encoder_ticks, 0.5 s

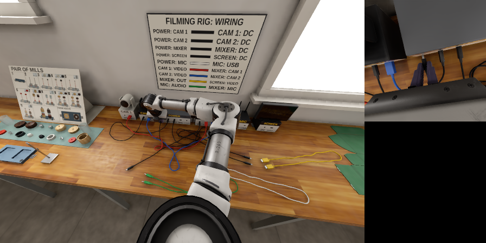R joints 22 95 -100 95 73 -74 77, 810 219 898, 36 -1 -93, -1 -100 1, 10. Torso joints 664. Base. Camera 251 10 1459, 71 8 -70, 12 -99 0
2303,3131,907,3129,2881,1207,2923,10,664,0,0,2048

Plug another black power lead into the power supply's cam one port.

2298,3127,909,3107,2882,1210,2907,0,664,0,0,2048
